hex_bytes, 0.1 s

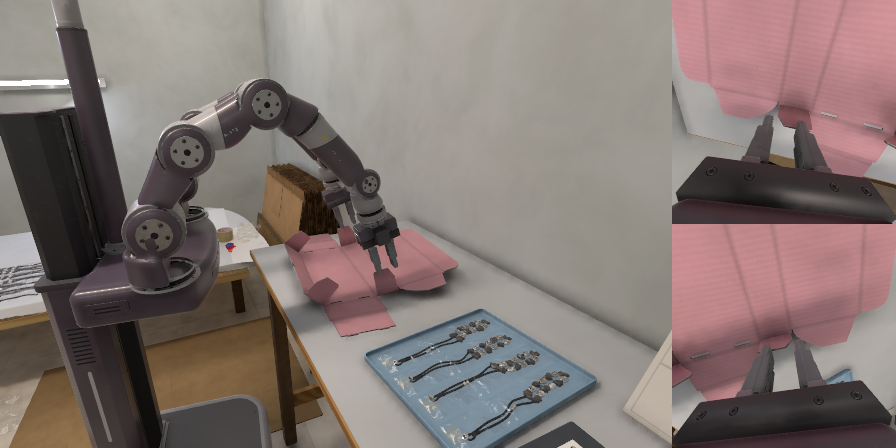R 109 419 851, 25 96 8, 93 -26 26, 31. L 22 418 1172, 26 96 8, -93 27 -26, 31. Base. Camera 503, -1 34 94, 100 3 0

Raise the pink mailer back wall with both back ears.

8007A27EE800800800A6180085D7E9800800800A61800800800
